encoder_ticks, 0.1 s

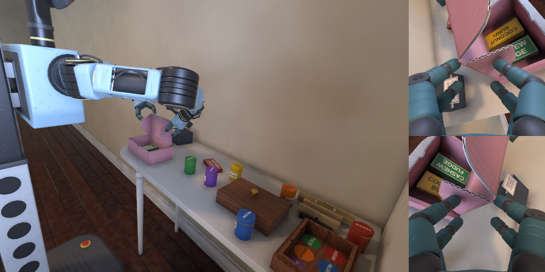R joints 98 70 -115 109 132 -37 -13, 482 -161 928, 22 73 -65, 85 19 50, 43, tips 19 -29 131, 19 30 131, -19 29 131, -19 -29 131. L joints 90 49 -105 96 133 -41 -14, 506 60 929, 6 -76 -64, -79 36 -50, 43, tips 19 30 131, 19 -30 131, -19 -29 131, -19 29 131. Torso joints 670. Base. Camera -155 -844 1217, 75 58 -32, 63 -77 10
3162,2842,742,3292,3546,1626,1903,43,19,-29,131,19,30,131,-19,29,131,-19,-29,131,3068,2607,858,3145,3561,1577,1884,43,19,30,131,19,-30,131,-19,-29,131,-19,29,131,670,0,0,2048

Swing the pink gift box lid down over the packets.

3164,2857,733,3320,3517,1652,1908,42,18,-29,131,19,30,131,-19,29,131,-19,-29,131,3062,2628,853,3178,3545,1608,1876,42,19,29,131,19,-30,131,-19,-29,131,-19,29,131,670,0,0,2048
